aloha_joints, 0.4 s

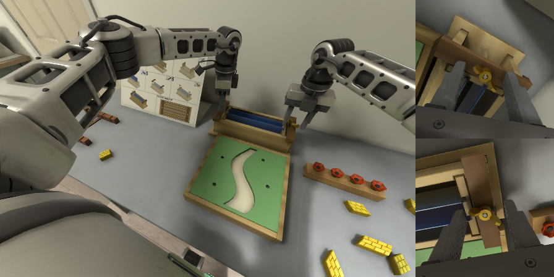R joints 86 6 -81 48 -99 94 38, 577 -59 966, 0 -1 -100, 5 -100 1, 46. L joints 95 27 -100 63 -83 85 -38, 570 196 967, 0 0 -100, 95 30 0, 46. Torso joints 425. Base. Head 26 47. Camera 112 35 1298, 61 30 -73, 44 -90 0
[1.657, 0.479, -1.749, 1.094, -1.440, 1.486, -0.664, 0.41, 1.498, 0.101, -1.411, 0.834, -1.736, 1.639, 0.667, 0.41, 0.425, 0.000, 0.000, 0.000, 0.451, 0.822]

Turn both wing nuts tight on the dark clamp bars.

[1.667, 0.476, -1.772, 1.091, -1.420, 1.474, 0.160, 0.41, 1.509, 0.104, -1.441, 0.834, -1.707, 1.625, -0.157, 0.41, 0.425, 0.000, 0.000, 0.000, 0.450, 0.821]
